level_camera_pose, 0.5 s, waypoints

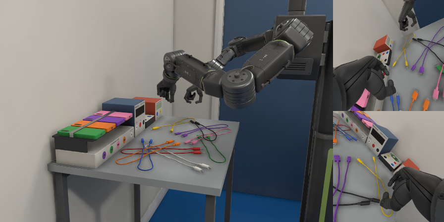R 131 337 1517, -3 99 -10, -100 -3 2, 9, tips 15 23 90, 15 53 91, 5 36 63, -9 34 56, -18 32 50. L 13 274 1255, 0 100 0, 34 0 -94, 6, tips 15 -26 91, 15 -52 92, 5 -37 62, -8 -34 55, -18 -33 50. Base. Camera 1255, 0 24 97, 100 -1 0
R533584629497599490400497502009t500500500i500500500m500500500r500500500l500500500 L503568564500600500534500406006t500500500i500500500m500500500r500500500l500500500 B500500500

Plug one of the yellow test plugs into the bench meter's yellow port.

R500597611487599490422496562006t500503499i500498499m500501499r500500499l500501499 L503568563500600500534500406006l501500500
